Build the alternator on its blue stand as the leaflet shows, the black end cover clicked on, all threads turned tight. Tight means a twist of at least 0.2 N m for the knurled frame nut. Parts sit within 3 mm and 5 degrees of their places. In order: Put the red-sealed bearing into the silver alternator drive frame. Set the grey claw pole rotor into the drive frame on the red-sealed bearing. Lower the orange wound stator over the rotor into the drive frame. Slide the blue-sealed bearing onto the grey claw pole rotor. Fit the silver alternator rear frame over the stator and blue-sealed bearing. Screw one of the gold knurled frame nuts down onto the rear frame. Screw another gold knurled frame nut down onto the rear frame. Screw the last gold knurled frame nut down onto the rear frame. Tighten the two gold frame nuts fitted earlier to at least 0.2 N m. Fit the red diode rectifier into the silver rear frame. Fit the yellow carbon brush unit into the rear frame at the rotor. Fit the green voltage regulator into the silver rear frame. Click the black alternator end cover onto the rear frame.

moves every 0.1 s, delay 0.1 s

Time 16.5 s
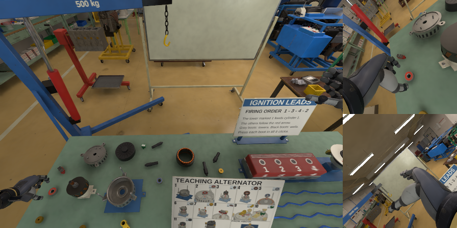C546 R598548321435494576574475562096t515488623i521606624m504606625r487607622l472604602e601617216 L344682297500600500515500401037t515489625i515418625m506457574r490460566l479461559e372590212

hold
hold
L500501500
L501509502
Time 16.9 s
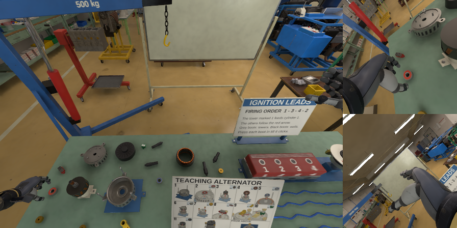C546 R598548321435494576574475562096t515488623i521606624m504606625r487607622l472604602e601617216 L343684297500600500515500401037t515489625i515418625m506457574r490460566l479461559e373592213

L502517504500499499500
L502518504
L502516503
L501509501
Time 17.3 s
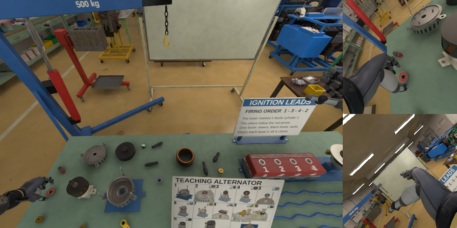C546 R598548321435494576574475562096t515488623i521606624m504606625r487607622l472604602e601617216 L344689298501600500516500401037t515489625i515418625m506457574r490460566l479461559e376597215

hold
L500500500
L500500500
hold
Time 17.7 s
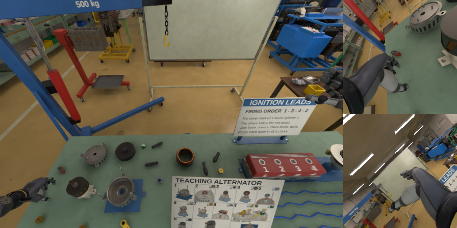C546 R598548321435494576574475562096t515488623i521606624m504606625r487607622l472604602e601617216 L344691299501600500516500401037t515489625i515418625m506457574r490460566l479461559e377600216

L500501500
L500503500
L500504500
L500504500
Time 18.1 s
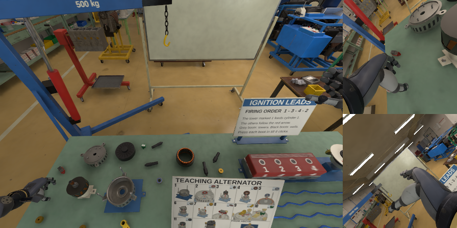C546 R598548321435494576574475562096t515488623i521606624m504606625r487607622l472604602e601617216 L344692299501600500516500401037t515489625i515418625m506457574r490460566l479461559e377600217

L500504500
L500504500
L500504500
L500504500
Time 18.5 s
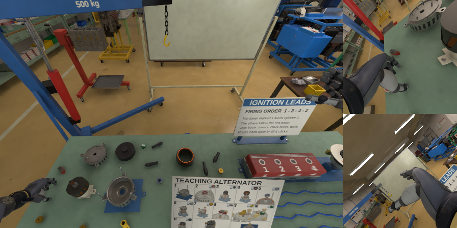C546 R598548321435494576574475562096t515488623i521606624m504606625r487607622l472604602e601617216 L344694299501600500516500401037t515489625i515418625m506457574r490460566l479461559e378602217

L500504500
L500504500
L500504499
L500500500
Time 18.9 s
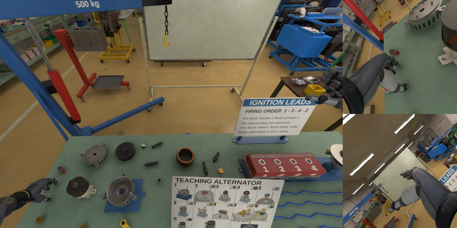C546 R598548321435493576574475562096t515488623i521606624m504606625r487607622l472604602e601617216 L344695299501600500516500401037t515490625i515418625m506457574r490460566l479461559e379603218

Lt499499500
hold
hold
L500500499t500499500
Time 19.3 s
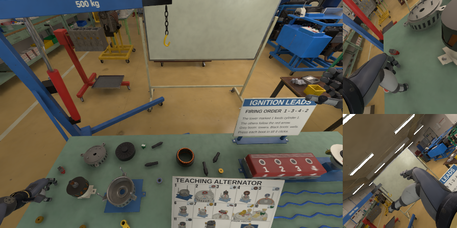C546 R598548321435494576574475562096t515488623i521606624m504606625r487607622l472604602e601617216 L344695299501600500516500401037t515489625i515418625m506457574r490460566l479461559e379603218

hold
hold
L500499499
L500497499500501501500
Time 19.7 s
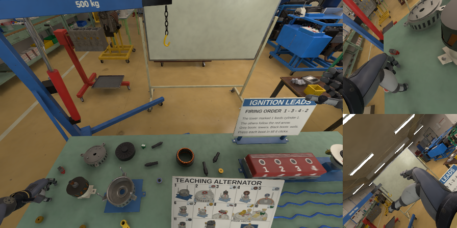C546 R598548321435494576574475562096t515488623i521606624m504606625r487607622l472604602e601617216 L344695299501600500516500401036t515489625i515418625m506457574r490460566l479461559e379603218

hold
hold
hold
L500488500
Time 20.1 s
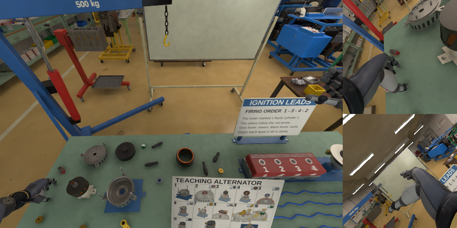C546 R598548321435494576574475562096t515488623i521606624m504606625r487607622l472604602e601617216 L344694298500600500515500401036t515489625i515418625m506457574r490460566l479461559e378602217

L500476500
L499473500
L500479500
L500488500
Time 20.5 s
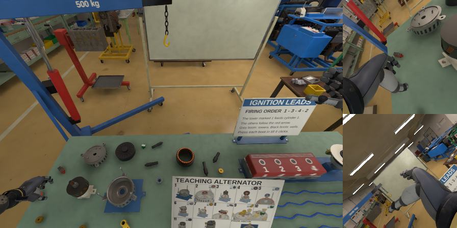C546 R598548321435493576574475562096t515488623i521606624m504606625r487607622l472604602e601617216 L344686298500600500515500401036t515489625i515418625m506457574r490460566l479461559e375596214

hold
L500500500
hold
L499500499
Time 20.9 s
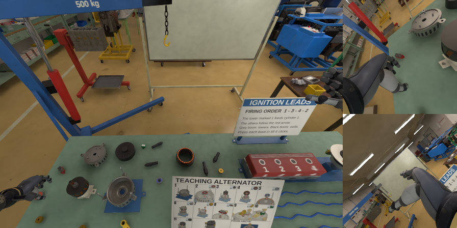C546 R598548321435494576574475562096t515488623i521606624m504606625r487607622l472604602e601617216 L344684298500600500515500401036t515489625i515418625m506457574r490460566l479461559e373593213

L490500496
L479500493
L473500490
L471500489
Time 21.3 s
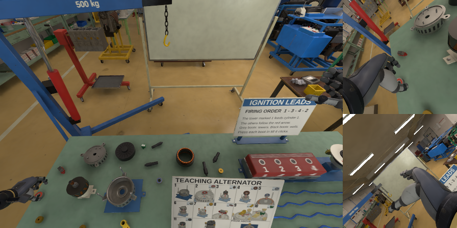C546 R598548321435494576574475562096t515488623i521606624m504606625r487607622l472604602e601617216 L338684296500600500515500401036t515489625i515418625m506457574r490460566l479461559e374594214

L475500490
L481499493
L490500496
hold
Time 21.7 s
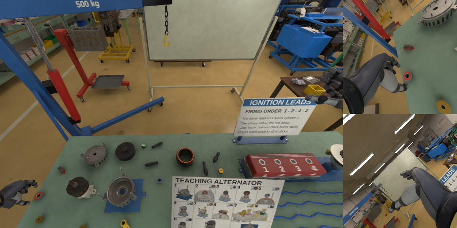C546 R598548321435494576574475562096t515488623i521606624m504606625r487607622l472604602e601617216 L329684293500600500515500401036t515489625i515418625m506457574r490460566l479461559e375597216

hold
hold
L501510502
L502520504
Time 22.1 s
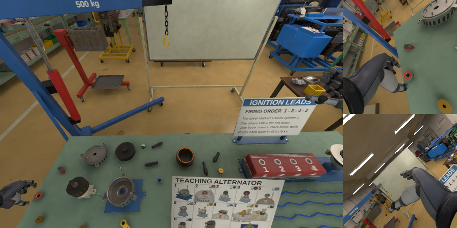C546 R598548321435494576574475562096t515488623i521606624m504606625r487607622l472604602e601617216 L328684293500600500515500401036t515489625i515418625m506457574r490460566l479461559e375598217

L503522503499499500500
L501517502
L500512500
L501509500
